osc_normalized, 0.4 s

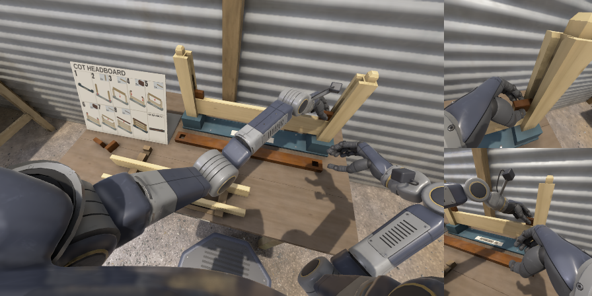R 451 -245 905, 17 62 -77, 97 1 22, 31, tips 15 24 124, 21 70 125, 4 70 125, -12 70 122, -27 72 109. L 652 -238 895, 4 -71 -70, -100 -2 -3, 12, tips 15 -32 124, 24 -59 125, 6 -60 125, -10 -43 56, -22 -42 51. Base. Camera 102 16 1380, 53 14 -83, 25 -97 0

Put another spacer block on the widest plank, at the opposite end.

[0.000, 0.000, 0.000, 0.000, 0.000, 0.000, 0.36, 0.000, 0.000, 0.000, 0.000, 0.000, 0.000, 0.000, 0.000, 0.000, 0.000, 0.000, 0.000, 0.000, 0.000, 0.000, 0.000, 0.000, 0.000, 0.000, 0.000, 0.000, 0.64, -0.014, 0.176, 0.063, 0.017, -0.116, 0.038, 0.004, -0.097, 0.034, 0.000, 0.000, 0.000, 0.000, 0.000, 0.000, 0.000, 0.000, 0.000]
